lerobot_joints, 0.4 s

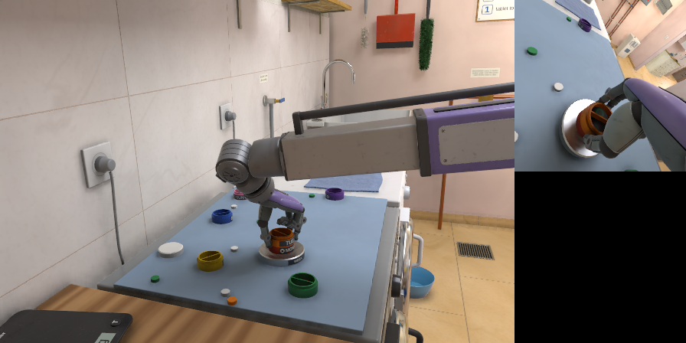R joints -20 82 201 -29 -106 127, 659 121 905, -1 -1 -100, -33 -95 1, 48, tips 16 15 122, 25 78 123, 5 78 122, -8 29 64, -17 31 57. Torso joints 699. Base. Camera 188 813 1307, 58 -76 -28, -80 -60 -4
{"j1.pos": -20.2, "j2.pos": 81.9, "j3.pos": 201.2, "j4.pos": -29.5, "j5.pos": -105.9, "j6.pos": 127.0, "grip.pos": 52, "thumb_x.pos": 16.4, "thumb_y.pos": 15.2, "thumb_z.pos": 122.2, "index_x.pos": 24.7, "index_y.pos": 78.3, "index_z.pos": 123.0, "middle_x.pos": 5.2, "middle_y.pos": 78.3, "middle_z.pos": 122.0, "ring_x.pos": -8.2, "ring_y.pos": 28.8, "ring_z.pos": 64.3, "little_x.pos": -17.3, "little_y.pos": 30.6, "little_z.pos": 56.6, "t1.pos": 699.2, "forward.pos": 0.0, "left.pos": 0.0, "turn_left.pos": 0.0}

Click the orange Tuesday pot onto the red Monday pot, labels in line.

{"j1.pos": -20.2, "j2.pos": 82.3, "j3.pos": 200.1, "j4.pos": -29.5, "j5.pos": -106.3, "j6.pos": 126.7, "grip.pos": 35, "thumb_x.pos": 19.0, "thumb_y.pos": 56.8, "thumb_z.pos": 106.0, "index_x.pos": 21.5, "index_y.pos": 54.5, "index_z.pos": 118.9, "middle_x.pos": 5.6, "middle_y.pos": 56.6, "middle_z.pos": 115.3, "ring_x.pos": -8.0, "ring_y.pos": 28.3, "ring_z.pos": 62.5, "little_x.pos": -15.9, "little_y.pos": 30.7, "little_z.pos": 56.9, "t1.pos": 698.7, "forward.pos": -0.1, "left.pos": 0.0, "turn_left.pos": 0.0}
